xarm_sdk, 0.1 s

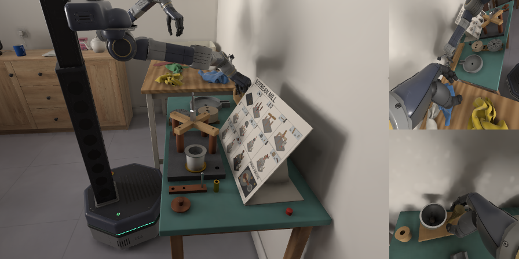R 718 -130 811, 24 14 -96, 64 -76 5, 36, tips 15 22 124, 24 72 125, 6 72 125, -10 40 66, -21 39 60. L 441 207 1100, 0 0 -100, -45 89 0, 40, tips 15 -19 124, 24 -74 125, 7 -74 125, -10 -40 66, -21 -39 60. Base. Camera -42 -1138 1301, 35 78 -51, 91 -41 -1
right.set_servo_cartesian([718.0, -130.2, 811.0, 176.8, -15.9, 41.1])
right.set_gripper_position(315)
right.move_thumb(14.8, 21.6, 124.4)
right.move_index(23.8, 72.2, 125.5)
right.move_middle(6.2, 72.0, 125.3)
right.move_ring(-10.1, 40.2, 66.0)
right.move_little(-21.4, 39.1, 59.5)
left.set_servo_cartesian([441.3, 207.2, 1100.2, -179.9, 0.1, -153.1])
left.set_gripper_position(352)
left.move_thumb(14.8, -19.4, 124.1)
left.move_index(24.0, -74.0, 125.3)
left.move_middle(6.7, -74.4, 125.0)
left.move_ring(-10.1, -40.3, 66.2)
left.move_little(-21.5, -39.5, 59.7)
base.move(0.0, 0.0, 0.0)

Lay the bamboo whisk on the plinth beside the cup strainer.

right.set_servo_cartesian([717.7, -130.1, 811.0, 176.8, -15.9, 41.1])
right.set_gripper_position(306)
right.move_thumb(14.8, 24.0, 124.4)
right.move_index(23.8, 69.8, 125.5)
right.move_middle(6.2, 70.0, 125.3)
right.move_little(-21.4, 39.6, 58.9)
left.set_servo_cartesian([441.4, 207.1, 1100.1, -180.0, 0.1, -153.1])
left.set_gripper_position(353)
left.move_thumb(14.9, -19.4, 124.1)
left.move_ring(-10.2, -40.2, 66.2)
left.move_little(-21.3, -39.5, 59.9)
base.move(-0.3, -0.1, 0.0)
